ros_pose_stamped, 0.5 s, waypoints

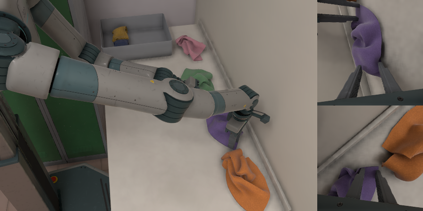R 755 -243 18, 0 0 -100, -82 -57 0, 29. L 740 -48 45, 76 -31 -58, -54 21 -82, 46. Base. Camera 258 -855 1029, 20 65 -73, 95 -30 -1
right_pose: {position: {x: 0.7549, y: -0.2432, z: 0.0178}, orientation: {x: -0.887, y: 0.462, z: -0.001, w: 0.001}}
right_gripper: {position: 0.0294}
left_pose: {position: {x: 0.7395, y: -0.0482, z: 0.0452}, orientation: {x: -0.498, y: 0.735, z: -0.382, w: 0.257}}
left_gripper: {position: 0.0455}
base: {forward: 0.0000, left: 0.0000, turn_left: 0.000}

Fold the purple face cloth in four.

right_pose: {position: {x: 0.7541, y: -0.2440, z: 0.0186}, orientation: {x: -0.887, y: 0.462, z: -0.002, w: 0.001}}
left_pose: {position: {x: 0.7395, y: -0.0481, z: 0.0451}, orientation: {x: -0.498, y: 0.735, z: -0.382, w: 0.257}}
base: {forward: 0.0000, left: -0.0001, turn_left: 0.000}
